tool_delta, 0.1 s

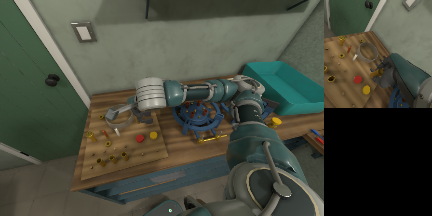R -100 399 306, -1 100 1, -56 -1 83, 5, tips 15 33 124, 16 60 125, 6 45 63, -10 42 56, -22 42 51. Base. Head -28 48. Camera 583, 0 75 67, 100 0 0

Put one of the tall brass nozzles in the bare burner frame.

R435502497501499502495t504532486i506469485m500500500r500500500l501499501 B500500500
